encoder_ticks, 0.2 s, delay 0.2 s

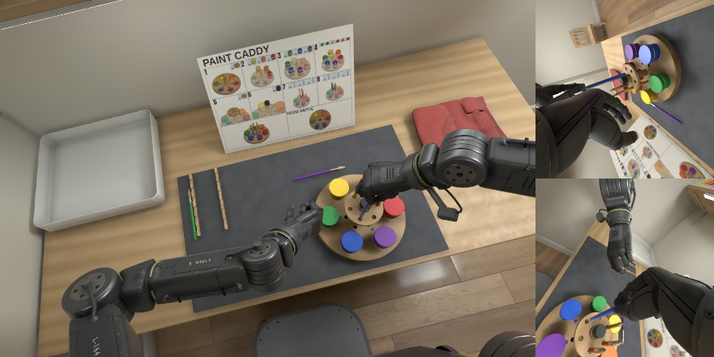R joints 107 76 -121 131 97 -40 -22, 379 -191 256, 0 2 -100, 35 94 2, 0, tips 13 31 105, 20 39 104, 5 46 106, -9 35 50, -18 34 45. L joints 53 31 -89 129 8 -60 -18, 411 -48 206, 83 -4 -55, 17 97 18, 20, tips 13 -23 104, 20 -55 105, 5 -56 105, -8 -34 56, -18 -33 50. Torso joints 791. Base. Camera 195 10 894, 40 0 -91, -22 -97 -9
3262,2913,669,3542,3151,1594,1797,0,13,31,105,20,39,104,5,46,106,-9,35,50,-18,34,45,2649,2402,1035,3512,2135,1371,1844,20,13,-23,104,20,-55,105,5,-56,105,-8,-34,56,-18,-33,50,791,0,0,2048

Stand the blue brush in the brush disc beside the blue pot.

3248,2914,663,3540,3138,1603,1790,0,12,38,103,20,39,105,5,40,103,-9,34,50,-18,34,45,2649,2402,1035,3512,2134,1371,1844,19,13,-23,104,20,-55,105,5,-55,105,-8,-34,55,-18,-33,50,791,0,0,2048
